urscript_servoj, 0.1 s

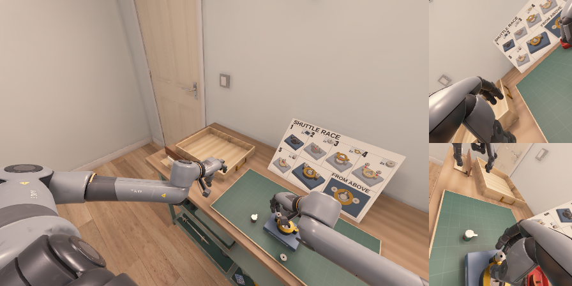R joints 52 46 -73 111 37 -55 48, 540 8 874, -1 0 -100, 79 61 -1, 30, tips 17 24 123, 26 70 124, 6 70 124, -13 40 66. L joints 10 84 -42 125 2 -36 74, 549 280 926, 34 4 -94, -92 21 -33, 69, tips 16 -4 124, 27 -89 125, 6 -89 125, -13 -40 67. Torso joints 668. Camera 126 44 1440, 71 41 -57, 50 -87 0
servoj([0.9156, 0.8008, -1.2741, 1.9419, 0.6424, -0.9515, 0.8334]) # right
rq_move(176) # right
set_thumb([0.017, 0.024, 0.123]) # right
set_index([0.026, 0.070, 0.124]) # right
set_middle([0.006, 0.070, 0.124]) # right
set_ring([-0.013, 0.040, 0.066]) # right
servoj([0.1691, 1.4609, -0.7270, 2.1780, 0.0386, -0.6321, 1.2950]) # left
rq_move(73) # left
set_thumb([0.016, -0.004, 0.124]) # left
set_index([0.027, -0.089, 0.125]) # left
set_middle([0.006, -0.089, 0.125]) # left
set_ring([-0.013, -0.040, 0.067]) # left
set_torso([0.668])

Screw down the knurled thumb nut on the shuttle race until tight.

servoj([1.0025, 0.8522, -1.3101, 1.9053, 0.9461, -0.7809, 0.4327]) # right
rq_move(175) # right
set_index([0.026, 0.071, 0.124]) # right
set_ring([-0.013, 0.040, 0.067]) # right
servoj([0.1691, 1.4604, -0.7274, 2.1771, 0.0390, -0.6315, 1.2947]) # left
rq_move(71) # left
set_index([0.028, -0.090, 0.125]) # left
set_ring([-0.013, -0.041, 0.066]) # left
